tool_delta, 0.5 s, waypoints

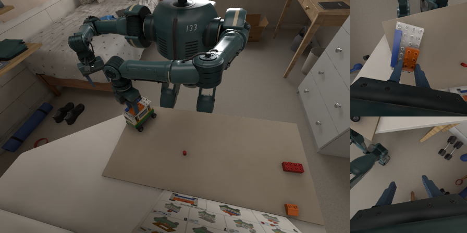R -430 522 655, 0 100 0, -85 0 -53, 69. L -221 515 450, 0 100 -1, 80 -1 -60, 31. Base. Camera 653, -6 79 61, 100 7 0

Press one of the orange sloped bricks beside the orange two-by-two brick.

R500500500 L500500513500500500469 B500500500
